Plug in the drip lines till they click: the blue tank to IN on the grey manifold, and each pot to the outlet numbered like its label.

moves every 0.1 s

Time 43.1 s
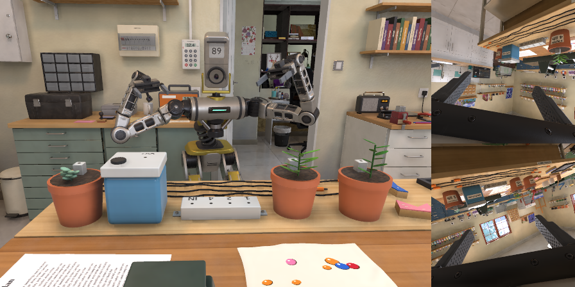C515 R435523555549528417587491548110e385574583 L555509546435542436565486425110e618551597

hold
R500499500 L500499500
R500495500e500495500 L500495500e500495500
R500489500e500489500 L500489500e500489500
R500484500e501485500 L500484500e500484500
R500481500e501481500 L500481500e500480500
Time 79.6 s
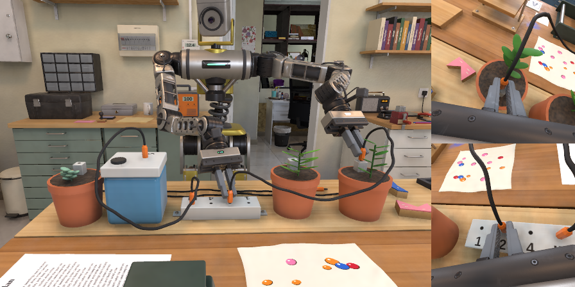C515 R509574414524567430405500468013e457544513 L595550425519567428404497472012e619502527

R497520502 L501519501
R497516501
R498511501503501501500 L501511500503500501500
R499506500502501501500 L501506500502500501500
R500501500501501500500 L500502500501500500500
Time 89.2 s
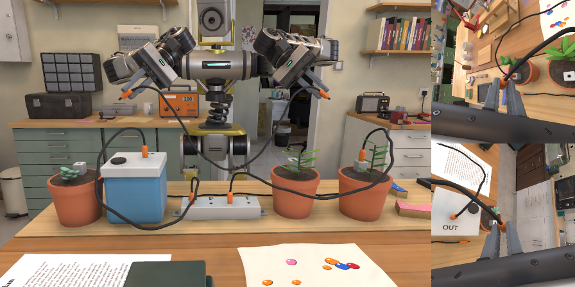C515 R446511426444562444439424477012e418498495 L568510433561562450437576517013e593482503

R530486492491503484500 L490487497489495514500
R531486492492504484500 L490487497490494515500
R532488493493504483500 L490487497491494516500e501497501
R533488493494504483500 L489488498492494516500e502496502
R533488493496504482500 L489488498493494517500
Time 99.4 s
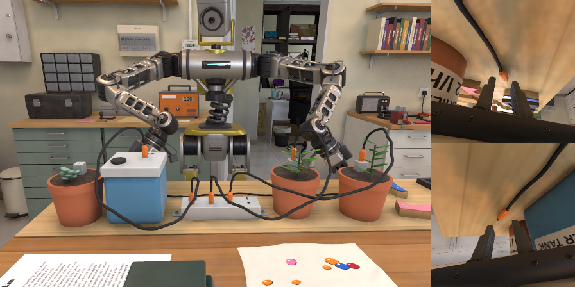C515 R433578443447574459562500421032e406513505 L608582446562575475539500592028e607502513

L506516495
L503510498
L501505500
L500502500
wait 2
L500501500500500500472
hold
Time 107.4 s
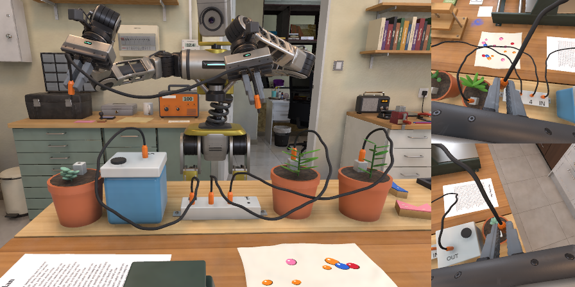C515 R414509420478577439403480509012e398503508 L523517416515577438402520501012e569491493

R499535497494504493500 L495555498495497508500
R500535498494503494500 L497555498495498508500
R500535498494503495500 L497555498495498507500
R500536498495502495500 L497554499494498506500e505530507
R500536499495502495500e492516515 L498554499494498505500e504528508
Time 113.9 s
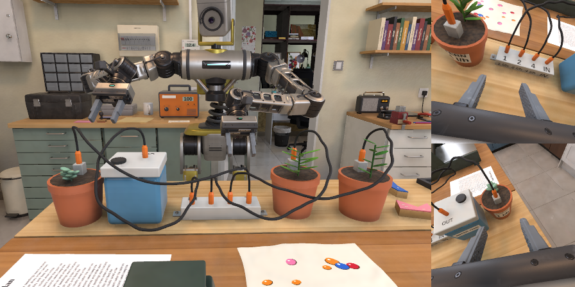C515 R417533454486567427402500519060e376510545 L519558450505568427400499493060e586526508

hold
hold
hold
hold
hold
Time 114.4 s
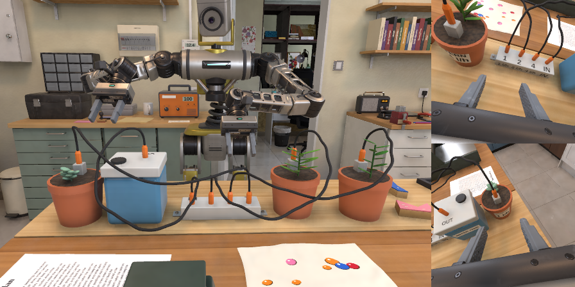C515 R417533454486567427402500519060e376511545 L519558450505568427400499493060e586526508

done
